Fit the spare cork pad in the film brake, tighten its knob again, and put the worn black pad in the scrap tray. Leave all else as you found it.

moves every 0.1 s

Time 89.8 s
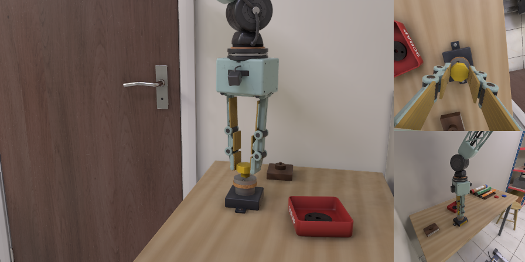C513 R528572477499600500424499564040e448401463

R500500500500542500500
R500500500500542500500
R500500500500542500500
R500500500500542500500
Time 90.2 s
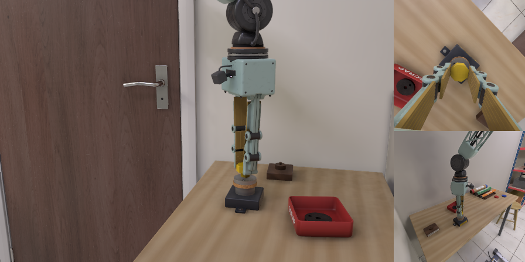C513 R528572477499600500476500597040e448401463

R500500500500542500500
R500500500500542500500
R500500500500542500500
R500500501500541500500
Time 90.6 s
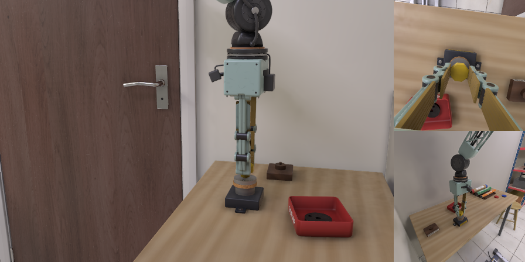C513 R528572477500600501538499593040e448401463

R500500501500541500500
R500500500500541500500
R500500500500541500500
R500500500500540500500
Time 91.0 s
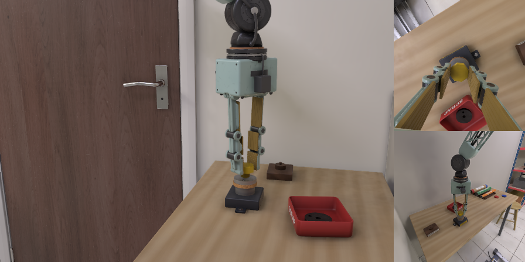C513 R528572477500600501584499554040e448401463

R500500501500540500500
R500500501500540501500
R500500501500540500500
R500500500500541500500
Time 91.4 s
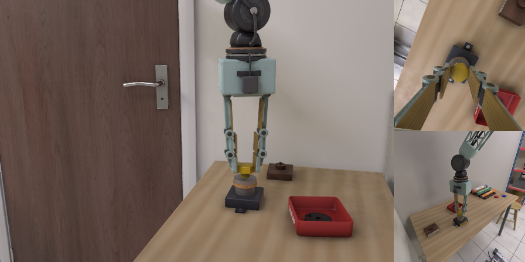C513 R528572477501600500600499498040e448401463

R500500500500541501500
R500500500501541500500
R500500501500540500500
R500500500500540501500
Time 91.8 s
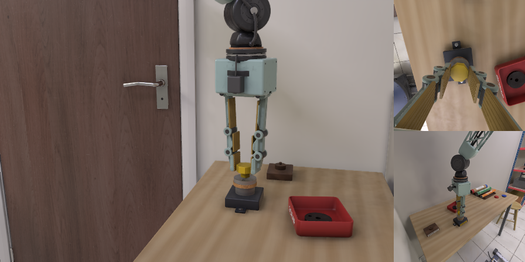C513 R528572477500600499581499441040e448401463

R500500500501540500500
R500500500501540500500
R500500500500537500500
R500500500500522500500
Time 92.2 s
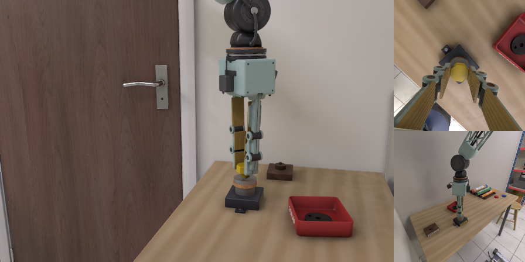C513 R528572477501600499538499407040e448401464

R500500500501507500500
hold
hold
R500500500500500500511
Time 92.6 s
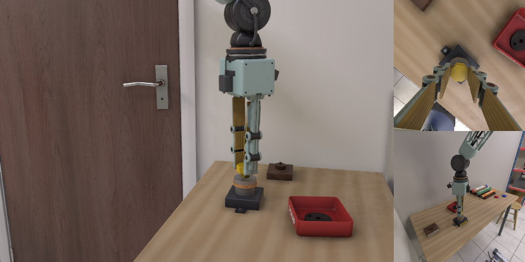C513 R528572477500600500536500407040e448401463

hold
hold
R500500500
R500500500501496500500
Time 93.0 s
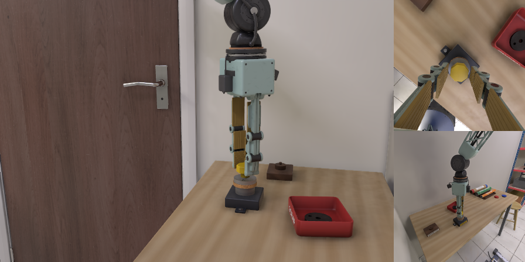C513 R528572477501600500536499407051e448401463

R500500500500482500500
R500500500500467500500
R500500501500460500500
R500500500500460500500
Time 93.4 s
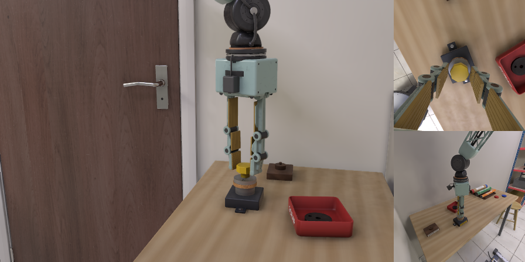C513 R528572477501600500575500434051e448401463

R500500500500460500500
R500500500500459500500
R500500500500459500500
R500500500500460500500
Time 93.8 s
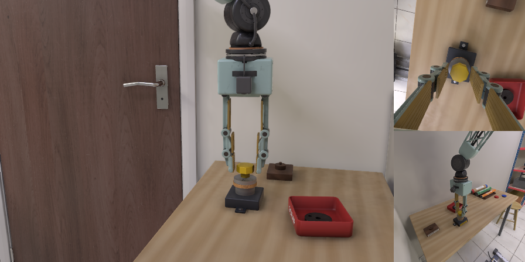C513 R528572477501600500599499488051e448401463

R500500500500460500500
R500500500500460500500
R500500500500460500500
R500500500500460500500
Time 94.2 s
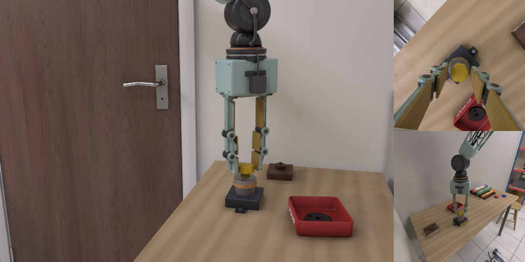C513 R528572477500600501592499540051e448401463

R500500500500460500500
R500500500500460500500
R500500500500460500500
R500500500500459500500
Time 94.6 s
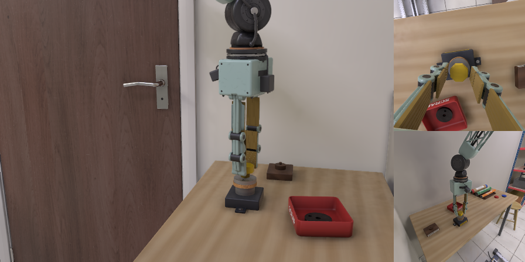C513 R528572477500600501546499589051e448401463

R500500500499458500500
R500500500499458500500
R500500500500458500500
R500500499500458500500
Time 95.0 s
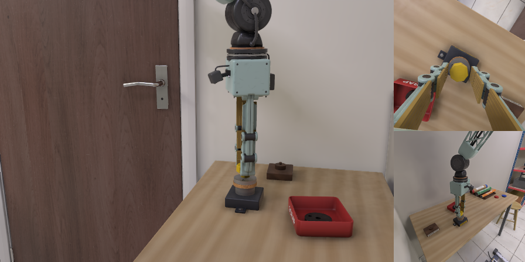C513 R528572477500600500493500600051e448401463

R500500500500458500500
R500500501500458500500
R500500500500459500500
R500500499500459500500
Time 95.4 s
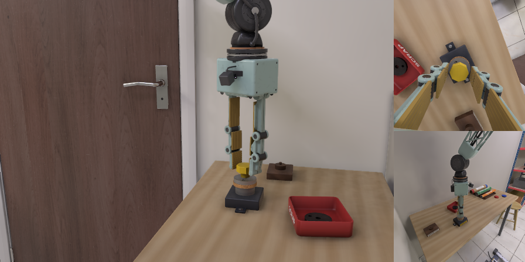C513 R528572477500600500436500577051e448401463

R500500500500458500500
R500500500500458500500
R500500500500458500500
R500500500500458500500
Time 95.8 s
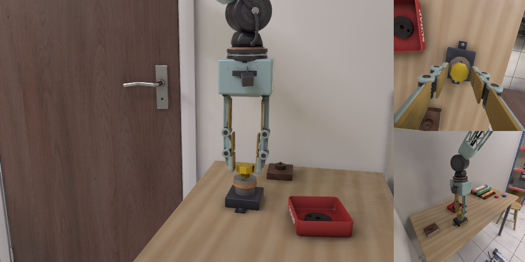C513 R528572477500600500401500516051e448401463

R500500500500459500500
R500500500500460500500
R500500500500460500500
R500500500500460500500
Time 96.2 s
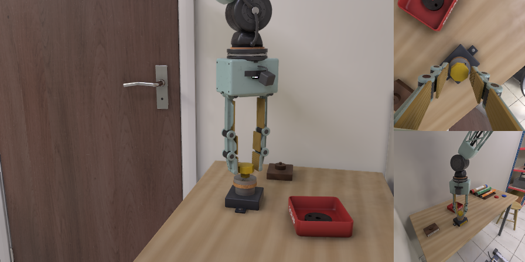C513 R528572477500600500410500457051e448401463

R500500500500460500500
R500500500500460500500
R500500500500460500500
R500500500500464500500
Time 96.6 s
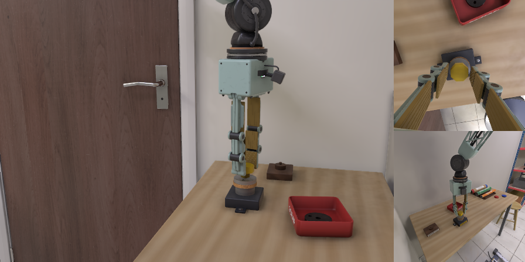C513 R528572477500600500449500414051e448401463

R500500500500480500500
R500500500500494500500
hold
R500500500500500500480
hold
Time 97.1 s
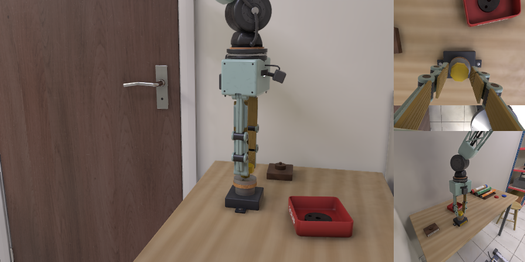C513 R528572477500600500460500408051e448401464

hold
hold
hold
hold
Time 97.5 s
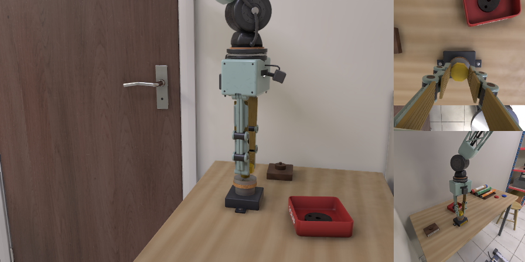C513 R528572477500600500460499409040e448401463

hold
hold
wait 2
R500500500500517499500
R500500500500534499500
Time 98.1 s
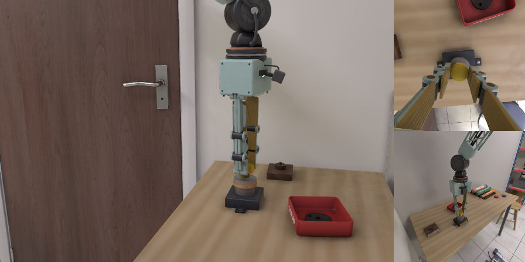C513 R528572477500600499445500417040e448401464

R500500500500541500500
R500500500500540500500
R500500500500540500500
R500500500500540500500
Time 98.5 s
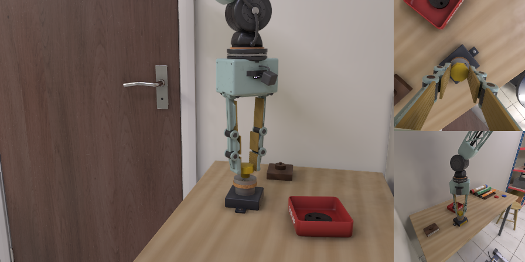C513 R528572477500600499407499463040e448401464

R500500500500540500500
R500500500500540500500
R500500500500541500500
R500500500500542500500
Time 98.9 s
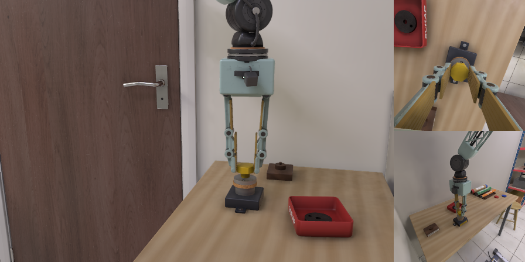C513 R528572477499600499403499523040e449401464

R500500500500542500500
R500500500500542500500
R499500500500542500500
R499500500500542500500
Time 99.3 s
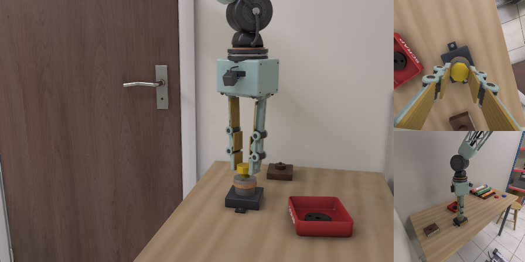C513 R528572477499600500435500576040e449401463

R499500500500542500500
R500500500500542500500
R499500500500542500500
R499500500500542500500
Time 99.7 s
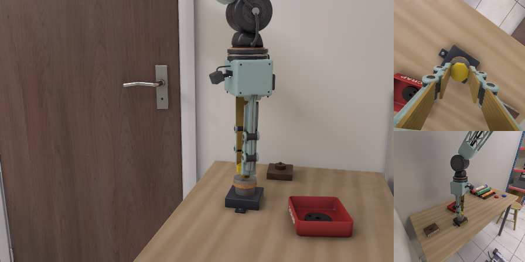C513 R528572477500600500492500600040e449401463

R499500500500542500500
R500500500500542500500
R500500500500542500500
R500500501500541500500
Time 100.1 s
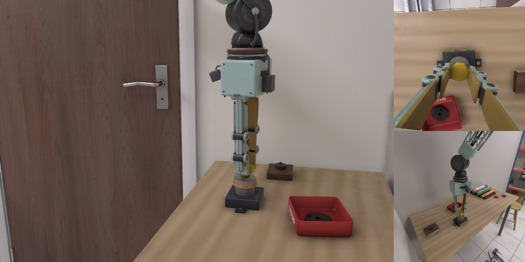C513 R528572477500600500552500586040e448401463

R499500501500540500500
R500500501500540500500
R500500500500540500500
R500500500500540500500
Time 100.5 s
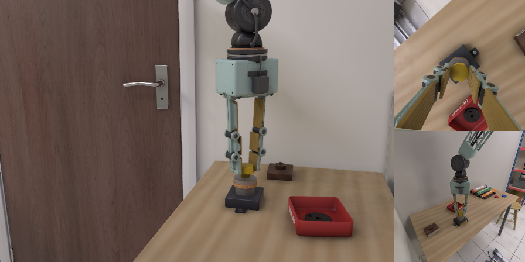C513 R528572477500600500591500541040e448401463

R500500501500541500500
R500500501500541500500
R500500501500541500500
R500500501500540500500
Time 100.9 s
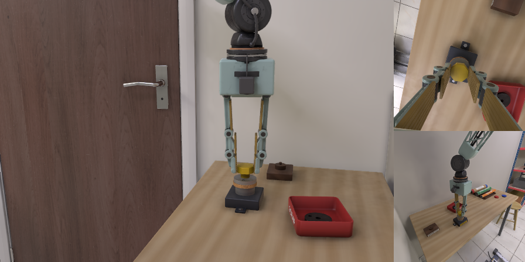C513 R528572477500600500598500482040e448401463

R500500501500540500500
R500500500500540500500
R500500500500540500500
R500500501500540500500
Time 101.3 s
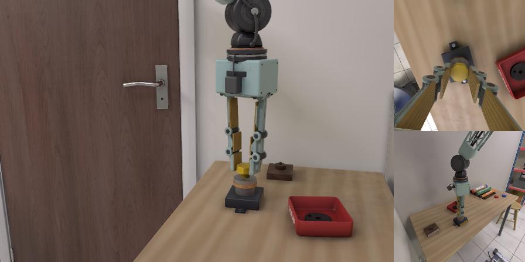C513 R528572477500600500571500430040e448401463

R500500501500540500500
R500500501500537500500
R500500500500522500500
R500500500500507500500
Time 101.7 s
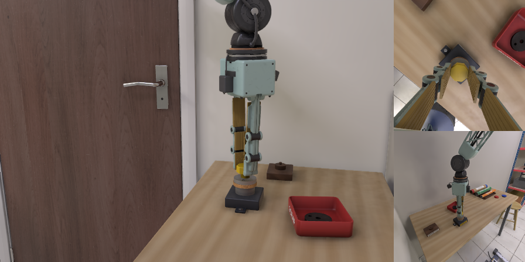C513 R528572477500600500536500407040e448401463

hold
hold
R500500501500500500511
hold
hold
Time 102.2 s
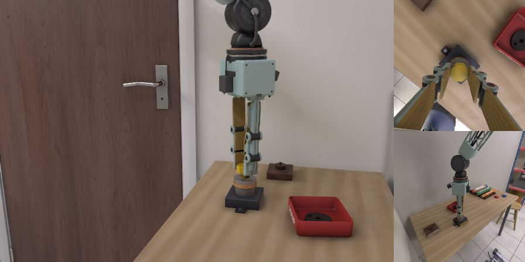C513 R528572477500600500536500407043e448401463

hold
hold
hold
R500500499500496500500
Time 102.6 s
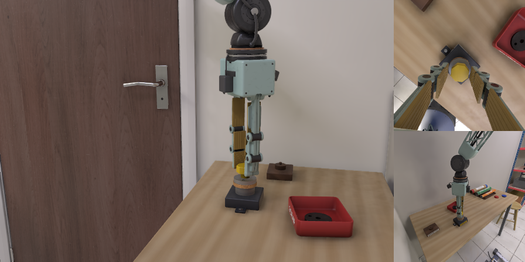C513 R528572477500600500536500407051e448401463

R500500499500482500500
R500500500500467500500
R500500500500460500500
R500500500500460500500
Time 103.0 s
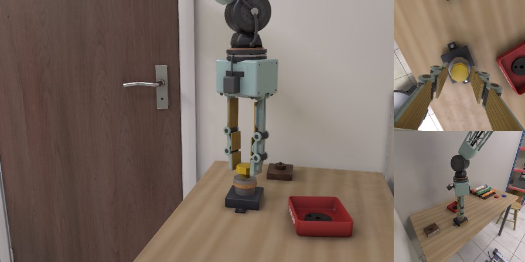C513 R528572477500600500575500434051e448401463

R500500500500460500500
R500500500500459500500
R500500500500460500500
R500500500500460500500
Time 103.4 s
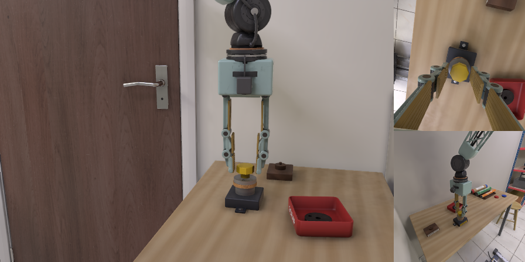C513 R528572477500600500599500488051e448401463

R500500500500460500500
R500500500500460500500
R500500500500460500500
R500500500500460500500
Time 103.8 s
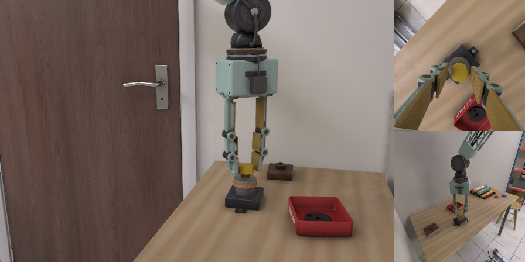C513 R528572477500600500592500540051e448401463

R500500500500460500500
R500500500500459500500
R500500500500460500500
R500500500500460500500
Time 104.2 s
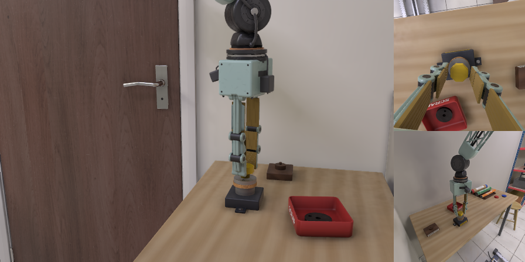C513 R528572477500600500553500585051e448401463

R500500500500459500500
R500500500500458500500
R500500500500458500500
R500500500500458500500
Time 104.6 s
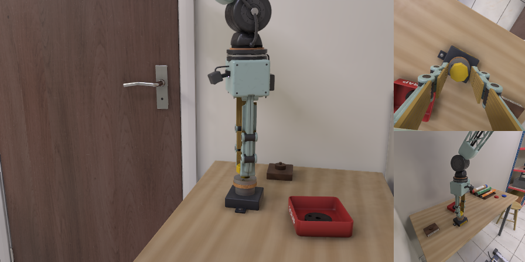C513 R528572477500600500485500599051e448401463

R500500500500458500500
R500500500500458500500
R500500500500458500500
R500500500500458500500
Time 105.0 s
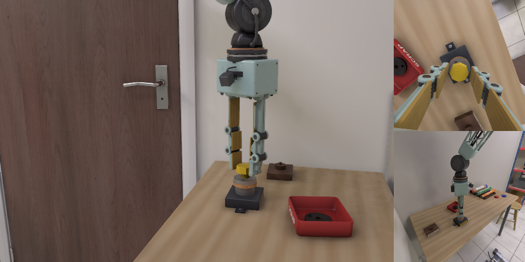C513 R528572477500600500430500571051e448401463

R500500500500459500500
R500500500499458500500
R500500500499458500500
R500500500500458500500
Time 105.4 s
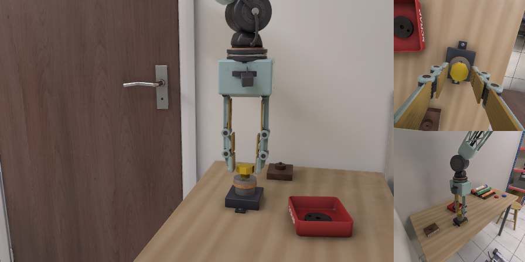C513 R528572477500600499401500516051e448401464

R500500499500459500500
R500500500500460500500
R500500501500460500500
R500500500500460500500
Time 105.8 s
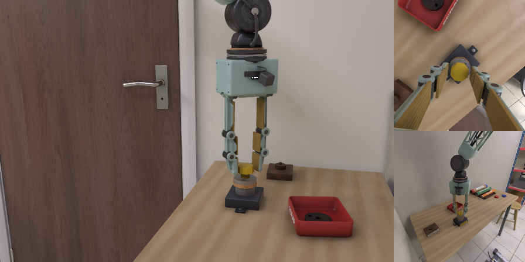C513 R528572477500600499407500464051e448401464

R500500499500460500500
R500500500500460500500
R500500500500460500500
R500500500500465500500
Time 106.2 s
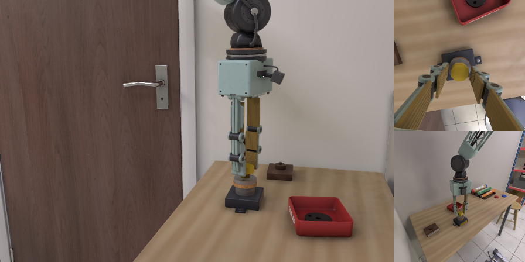C513 R528572477500600499449500414051e448401464

R500500500500479500500
hold
hold
R500500500500501500480
